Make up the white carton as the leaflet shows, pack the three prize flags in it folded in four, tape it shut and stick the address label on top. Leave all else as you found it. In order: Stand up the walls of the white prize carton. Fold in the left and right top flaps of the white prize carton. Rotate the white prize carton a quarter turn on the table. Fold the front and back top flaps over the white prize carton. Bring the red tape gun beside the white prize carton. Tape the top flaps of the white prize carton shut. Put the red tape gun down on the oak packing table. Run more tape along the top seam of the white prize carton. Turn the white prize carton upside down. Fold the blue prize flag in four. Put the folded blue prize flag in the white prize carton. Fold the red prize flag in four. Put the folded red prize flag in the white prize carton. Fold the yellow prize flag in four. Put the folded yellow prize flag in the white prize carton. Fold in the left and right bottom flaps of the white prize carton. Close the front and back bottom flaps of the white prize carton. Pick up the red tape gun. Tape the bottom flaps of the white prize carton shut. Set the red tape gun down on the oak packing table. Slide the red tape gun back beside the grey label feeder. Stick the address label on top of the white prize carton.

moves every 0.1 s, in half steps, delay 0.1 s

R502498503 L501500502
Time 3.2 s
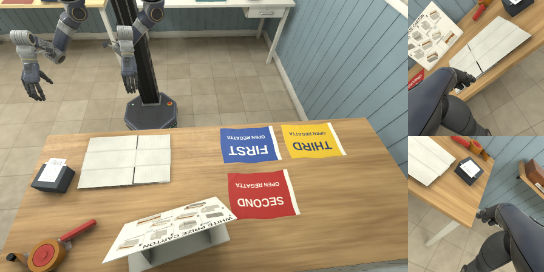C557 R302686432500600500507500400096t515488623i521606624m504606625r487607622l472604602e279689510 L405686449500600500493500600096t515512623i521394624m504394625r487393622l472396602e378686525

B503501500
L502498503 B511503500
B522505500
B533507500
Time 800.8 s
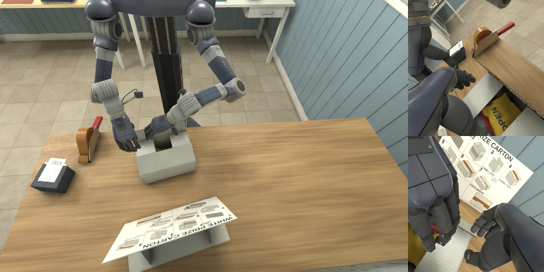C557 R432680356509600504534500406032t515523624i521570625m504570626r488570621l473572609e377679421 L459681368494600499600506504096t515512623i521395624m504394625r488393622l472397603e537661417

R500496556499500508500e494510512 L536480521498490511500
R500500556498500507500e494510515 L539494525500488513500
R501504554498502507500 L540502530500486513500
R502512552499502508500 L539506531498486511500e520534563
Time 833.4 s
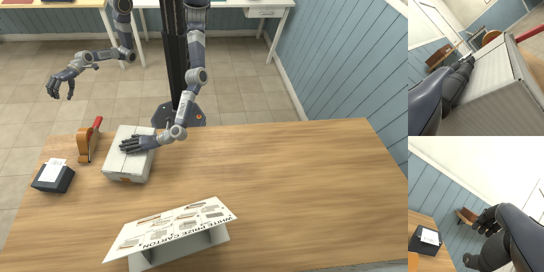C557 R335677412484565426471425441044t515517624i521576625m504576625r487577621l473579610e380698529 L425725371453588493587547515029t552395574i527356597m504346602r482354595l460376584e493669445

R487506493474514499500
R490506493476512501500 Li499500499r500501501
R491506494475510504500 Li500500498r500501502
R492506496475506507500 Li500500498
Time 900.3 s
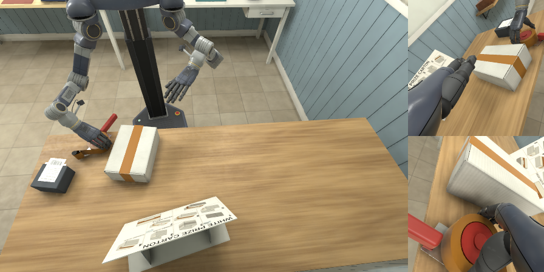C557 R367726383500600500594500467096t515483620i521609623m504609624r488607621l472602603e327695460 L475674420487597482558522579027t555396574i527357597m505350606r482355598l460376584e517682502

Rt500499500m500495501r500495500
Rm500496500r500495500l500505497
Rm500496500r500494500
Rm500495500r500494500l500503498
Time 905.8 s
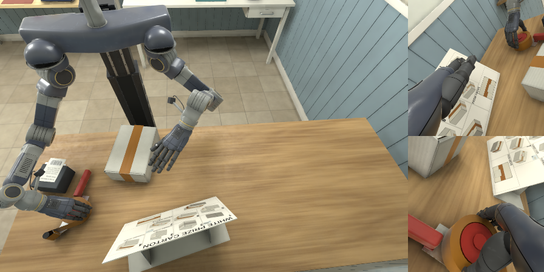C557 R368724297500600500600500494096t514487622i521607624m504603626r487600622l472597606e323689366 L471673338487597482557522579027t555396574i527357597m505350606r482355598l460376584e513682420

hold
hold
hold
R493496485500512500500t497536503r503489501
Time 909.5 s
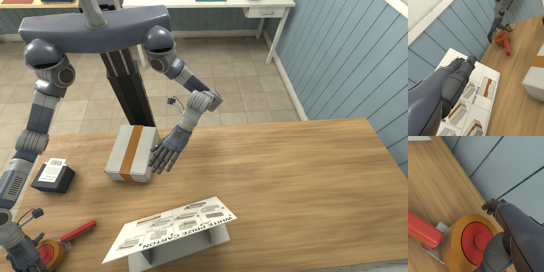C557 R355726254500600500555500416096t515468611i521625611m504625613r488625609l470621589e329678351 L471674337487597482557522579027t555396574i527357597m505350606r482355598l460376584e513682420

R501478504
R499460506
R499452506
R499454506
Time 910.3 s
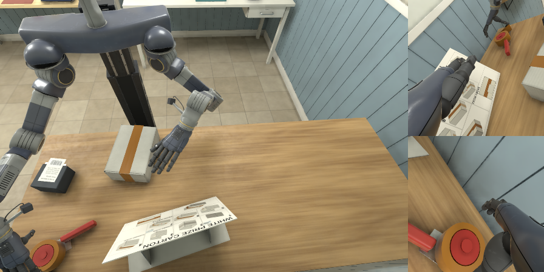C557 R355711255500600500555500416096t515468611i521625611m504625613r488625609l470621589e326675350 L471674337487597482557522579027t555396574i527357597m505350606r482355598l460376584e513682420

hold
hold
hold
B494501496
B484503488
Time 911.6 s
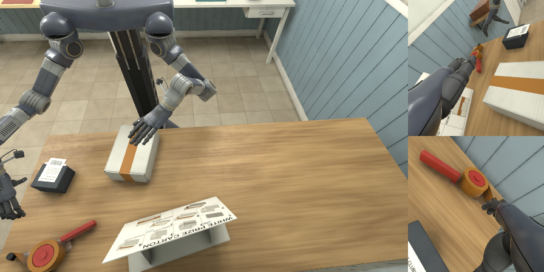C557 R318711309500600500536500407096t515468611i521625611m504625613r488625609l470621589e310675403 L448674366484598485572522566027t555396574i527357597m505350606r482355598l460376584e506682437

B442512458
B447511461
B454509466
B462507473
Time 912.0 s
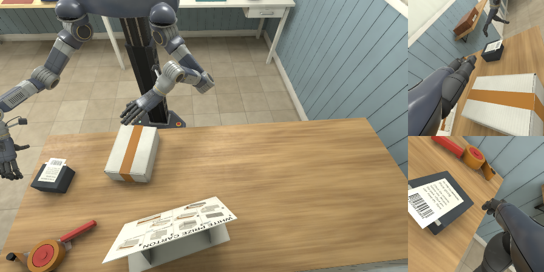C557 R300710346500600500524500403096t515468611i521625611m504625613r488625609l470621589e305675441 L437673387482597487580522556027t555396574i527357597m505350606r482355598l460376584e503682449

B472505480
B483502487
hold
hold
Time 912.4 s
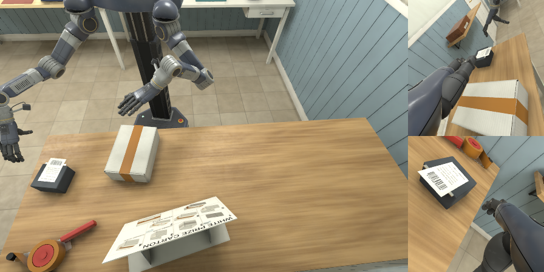C557 R294710363500600499519499402096t515468611i521625611m504625613r488625609l470621589e304675461 L433673396481597488583522551027t555396574i527357597m505350606r482355598l460376584e502682456

hold
hold
hold
hold
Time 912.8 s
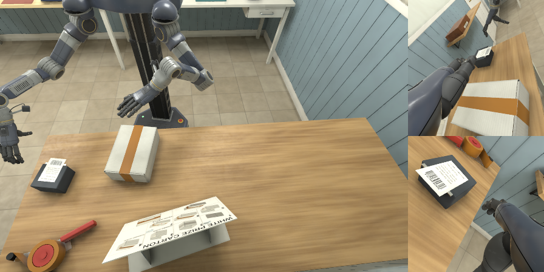C557 R294711362500600500519500402096t515468611i521625611m504625613r488625609l470621589e303675461 L433674395481598488583522552027t555396574i527357597m505350606r482355598l460376584e502682456

hold
hold
hold
hold
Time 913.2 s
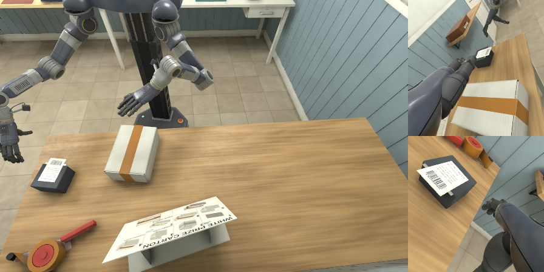C557 R294711362500600500519500402096t515468611i521625611m504625613r488625609l470621589e303675461 L433674395481597488583522552027t555396574i527357597m505350606r482355598l460376584e502682456

hold
Rt500502502i500497503m500499501
Rt503508506i500491508m500494505r500497503l501499501
Rt500514510i500487510m500490508r500491507l501495505
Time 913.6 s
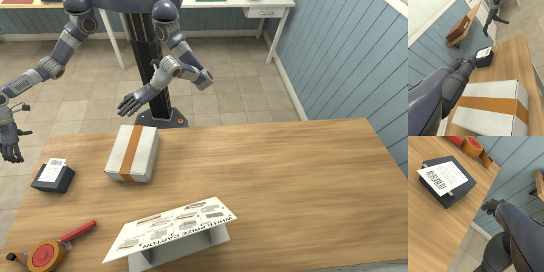C557 R294710362500600500519500402096t515470612i521623613m504624614r488625609l470621589e303675461 L433674395481597488583522552027t555396574i527357597m505350606r482355598l460376584e502682456

Rt499516509i500487508m500486509r500486510l501489510
Rt501511506i500488506m500488507r499490507l501487511
Rt500506502i500493503m500492504r500491505
Rm500496502r500494503l500494504
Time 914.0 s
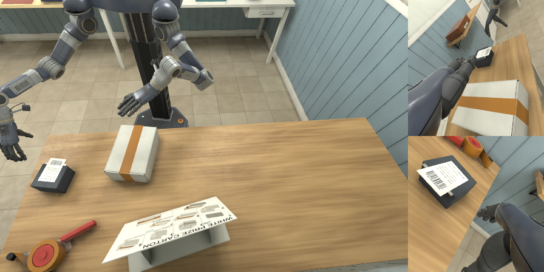C557 R294711362500600500519500402096t516486623i521608623m504609624r487612619l472609599e303675461 L433674395481597488583522552027t555396574i527357597m505350606r482355598l460376584e502682456

Rl500497502
hold
hold
hold
R510496510484504502500t500502501i500499500m500497500r500497500l500498501
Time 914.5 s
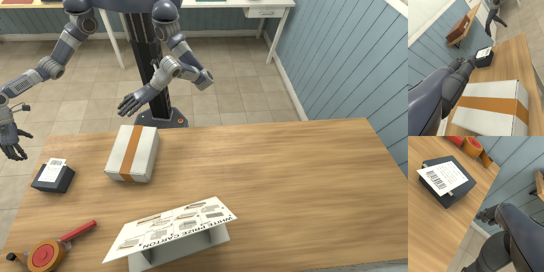C557 R294711362500600500519500402096t515488623i521604625m504606625r488607622l472604602e303675461 L433674395481597488583522552027t555396574i527357597m505350606r482355598l460376584e502682456

R519492515469508506500t500505502i500497501m500496500r500496500l500497502
R523490520465510504500t500508502i500499500m500499500r500495500
R523488520466512498500t500515503i500499501m500499501r500496500l500497502
R522492516468514494500t500503500i500500499m500495500r500496500
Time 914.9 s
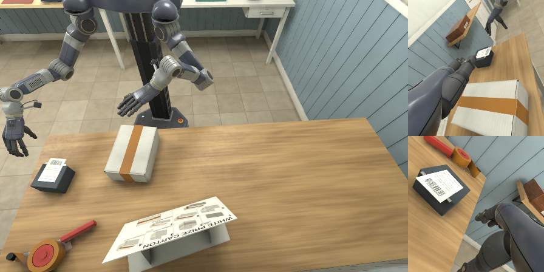C557 R298709364497598478513479403092t516494625i521599626m504604625r488602622l472602604e306686471 L433674395481597488583522552027t555396574i527357597m505350606r482355598l460376584e502682456

R521492514470516493500t499501499m500496500r500495500l500497502
R521492514471518492500i500498499m500496499l500497501
R521494514474516492500t500502500i500496500m500496500r500495500l500496502
R521496514476516491500t500502500i500495500m500495500l500498501
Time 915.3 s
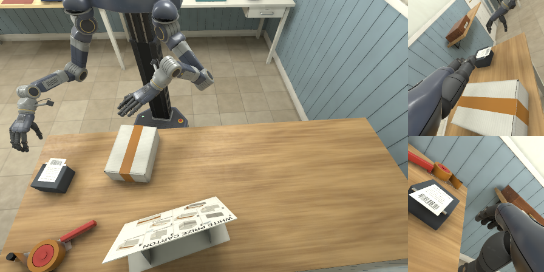C557 R303707366498590457499457410085t515498624i521597625m504599625r488597622l472596607e316697482 L433674395481597488583522552027t555396574i527357597m505350606r482355598l460376584e502682456

R521496511477516490500t500504500i500495500m500495500r500495500l500498501
R523496510480514493500i500496500m500495500
R523496510481512495500t500505500i500497500m500498500r500495500l500496502
R522498509484512495500t501518500i500490501m500495500r500497500
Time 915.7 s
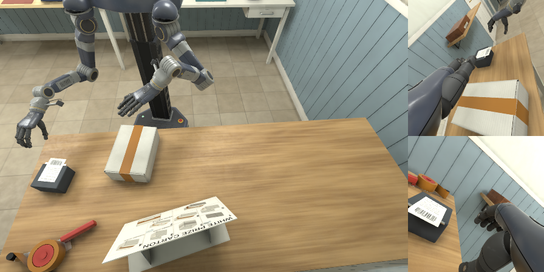C557 R308706368497582442487443419075t515502625i521591625m504593625r488591622l472593608e327704489 L433674395481597488583522552027t555396574i527357597m505350606r482355598l460376584e502682456

R522500506484510495500t500504500i500495500m500495500r500496500l500496501
R524502505483508498500t500501500i500497500m500495500r500497500
R521504504484508499500t500503499i500499499m500498500r500495500l500496500
R521504501486508501500t501517498i500493500m500496500l500497500
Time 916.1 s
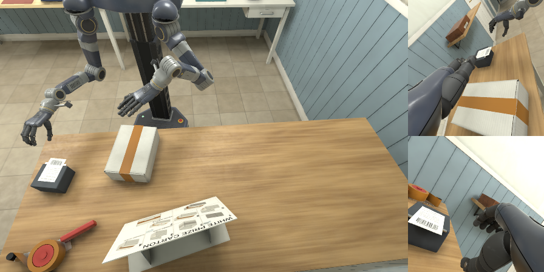C557 R312706369495574433479433429062t515509625i521585626m504587625r488587622l473588609e336707494 L433674395481597488583522552027t555396574i527357597m505350606r482355598l460376584e502682456

R521504501487506503500t500503500i500495500m500495500r500495500l500495500
R522506503487504503500m500495500l500497500
R521508501488502501500t499496501i500498500m500495500r500495500l500496500
R522508499490500503500i500499500m500498500l500497500
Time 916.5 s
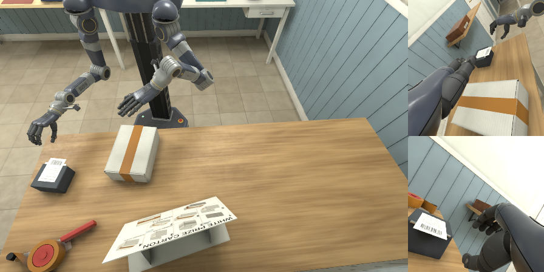C557 R317707368491566426477426437051t515515625i521580626m504582625r488581622l473583609e342708497 L433674395481597488583522552027t555396574i527357597m505350606r482355598l460376584e502682456

R520510497488500504500t500509499i500495500m500499500r500495500l500495500
R522512496488500504500t500502500i500497500m500497500r500497500l500497500
R523512497489498506500t500507499i500496500r500495500l500496500
R522512496489496506500t501517496i500490498m500493499l500497500
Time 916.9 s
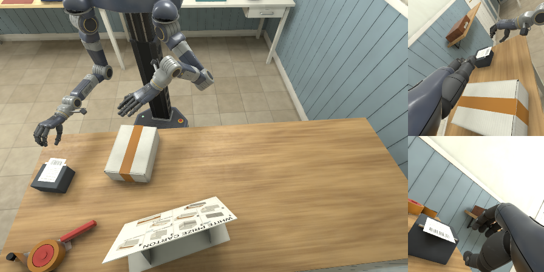C557 R322709367489559420480420443043t515520624i521576626m504579625r488576622l473578609e345709499 L433674395481597488583522552027t555396574i527357597m505350606r482355598l460376584e502682456

R519512495488496507500t500503500i500495500m500495500r500495500l500495500
R522514493489494508500t500498501i500497500m500495500
R522516493490494507500m500496501
R520514493490494507500t500503500i500498500m500499500
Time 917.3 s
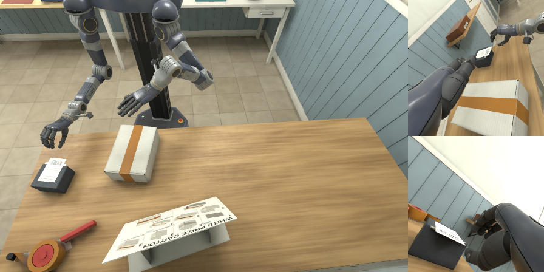C557 R327712365489552415486415450031t515525624i521570625m504572625r488571622l473573609e345709499 L433674395481597488583522552027t555396574i527357597m505350606r482355598l460376584e502682456

R522516493490492507500t500499500i501500500m500498500
R520516493490490507500
R518514494490490507500i500501500
R512508496
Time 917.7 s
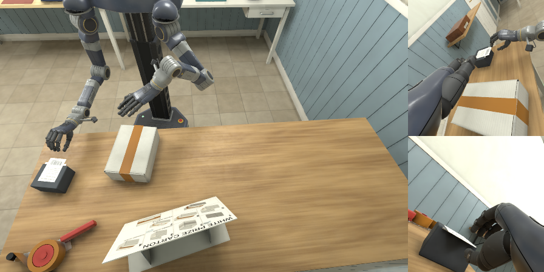C557 R332715363492545411495411456031t515524624i521570625m504570625r488570622l473573609e342708497 L433674395481597488583522552027t555396574i527357597m505350606r482355598l460376584e502682456

R504502499498498501500
hold
hold
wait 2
R498498501
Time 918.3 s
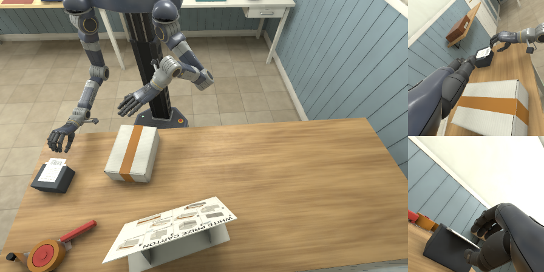C557 R333716362493543410497410457031t515524624i521570625m504570625r488570622l473573609e341708496 L433674395481597488583522552027t555396574i527357597m505350606r482355598l460376584e502682456

hold
R498498501
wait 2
R497500490r500498500l500498500
R496502475t500504500i500498500m500499500r500496500l500496500
R497502470t500503500i500497500m500497500r500497500l500497500
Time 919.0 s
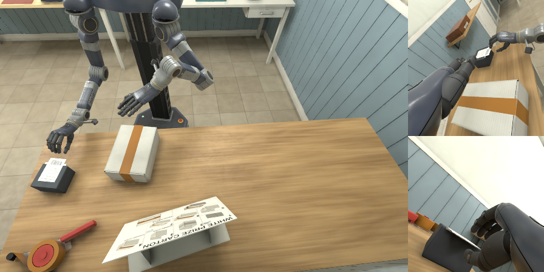C557 R333716360493543410497410457031t515524624i521570625m504570625r488569622l473572609e341708494 L433674395481597488583522552027t555396574i527357597m505350606r482355598l460376584e502682456

R497502470498500501500t500503500i500499500m500499500r500497500l500496500
R498502471t501507498i500496499m500497499l500498500
R497502472t500499500i501500500m500499500r500498500l500497500
R498502471t500503500i500498500m500499500
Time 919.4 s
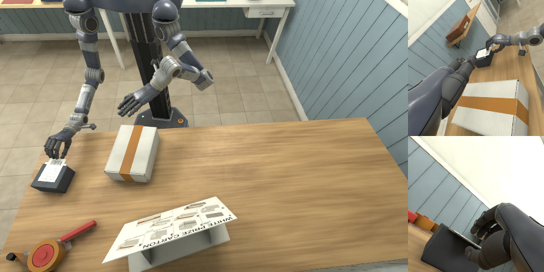C557 R332717353493543410497410457022t516530623i521566625m504567625r488566622l473568609e338706487 L433674395481597488583522552027t555396574i527357597m505350606r482355598l460376584e502682456

R498500474497500500500t499499501i500499501m500498501
R498500484t500501500i500499500m500499500
R498498497500500500500t500507498i500496499m500497499
R500498503t500502500i500499500m500499500
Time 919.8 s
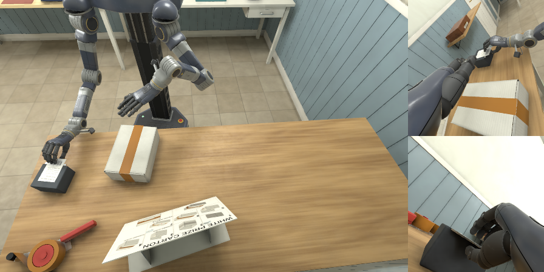C557 R332717348493542409497409458021t515530624i521565625m504565625r488565622l473566609e336704480 L433674395481597488583522552027t555396574i527357597m505350606r482355598l460376584e502682456

Rt500505499i500497500m500498500r500495500l500496500
Rt500500501i500497500m500496500l500495500
Rt500501501i500496500m500495500r500495500l500495500
Rt500501501i500496500m500495500r500495500l500495500
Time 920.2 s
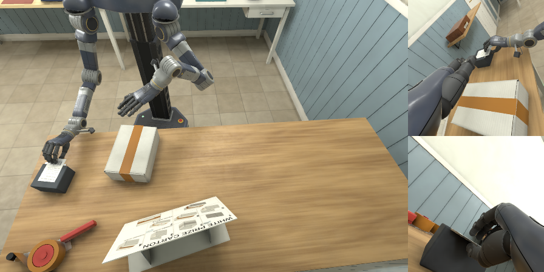C557 R332717348493542410497409458013t515534624i521561625m504562625r488560622l473562609e336704481 L433674395481597488583522552027t555396574i527357597m505350606r482355598l460376584e502682456

Rt500503500i500497500m500495500r500495500l500495500
Rt500504500i500496500m500495500r500495500l500495500
Rt500504500i500496500m500495500r500495500l500495500
Rt500504500i500496500m500495500r500496500
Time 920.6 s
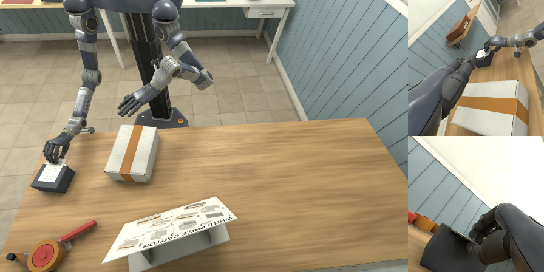C557 R332717348493542410497409458004t515537624i521557625m504556625r488554622l473556609e336704481 L433674395481597488583522552027t555396574i527357597m505350606r482355598l460376584e502682456

Rt500504500i500496500m500496500
Rt499500500i500496500m500500499
Rt500504499i500499500m500498499l500497500
Rt501510496i499497498m500497498r500498499
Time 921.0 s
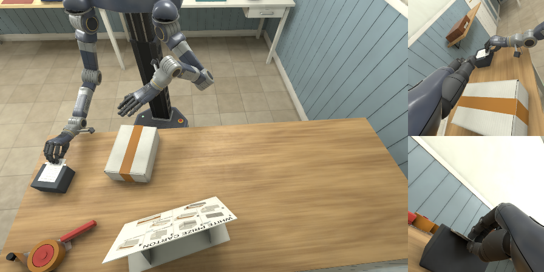C557 R332717348493542409497409458001t515538625i521553626m504554626r488552622l473553609e336704481 L433674395481597488583522552027t555396574i527357597m505350606r482355598l460376584e502682456

Rt502515494i499495497m500495498
Ri499494497
Rt501512496i500493498m500495498r500497499
Rt501511496
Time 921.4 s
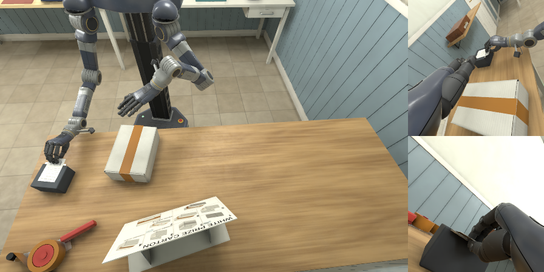C557 R332717348493542409497409458000t515541623i520553625m504554625r487552622l473550609e336704481 L433674395481597488583522552027t555396574i527357597m505350606r482355598l460376584e502682456

hold
hold
R499486508
R501472514
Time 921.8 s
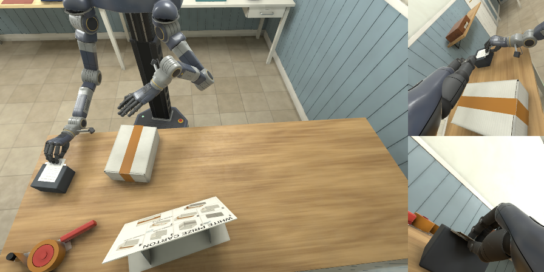C557 R332717348493542410497409458000t515541624i521553625m504553625r487552622l473550609e336704481 L433674395481597488583522552027t555396574i527357597m505350606r482355598l460376584e502682456

R501464522
R501460522
R502462519
R502464519
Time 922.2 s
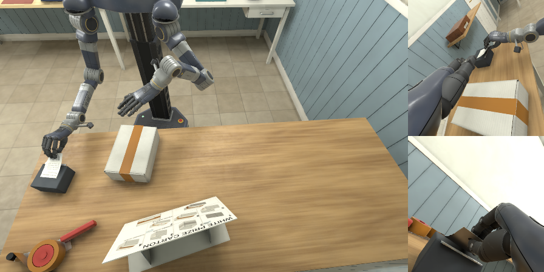C557 R332709352493542410497409458000t515542623i521553625m504552625r488549621l473550609e337706485 L433674395481597488583522552027t555396574i527357597m505350606r482355598l460376584e502682456

R500468520
R500466523
R500466523
R500468520
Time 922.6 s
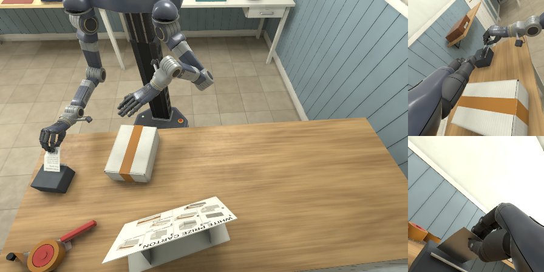C557 R332702356493542410497409458000t515542623i521553625m504552625r488549621l473550609e338707490 L433674395481597488583522552027t555396574i527357597m505350606r482355598l460376584e502682456

R500480513
hold
R501498502
hold
